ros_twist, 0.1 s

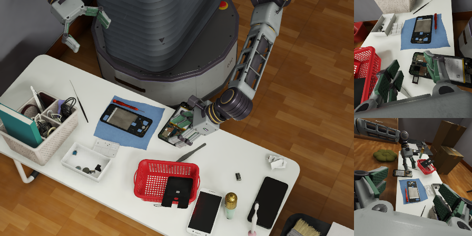R 491 55 263, 21 86 -47, 96 -26 -6, 112. L 552 371 53, 30 -67 -68, -91 -41 0, 62. Camera 1414 900 1558, -49 -30 -82, -48 87 -3

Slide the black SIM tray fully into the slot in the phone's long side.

right_twist: {linear: {x: 0.000, y: 0.000, z: 0.000}, angular: {x: 0.00, y: 0.00, z: 0.00}}
right_gripper: {position: 0.112}
left_twist: {linear: {x: -0.002, y: -0.024, z: -0.009}, angular: {x: -0.02, y: -0.06, z: 0.71}}
left_gripper: {position: 0.069}
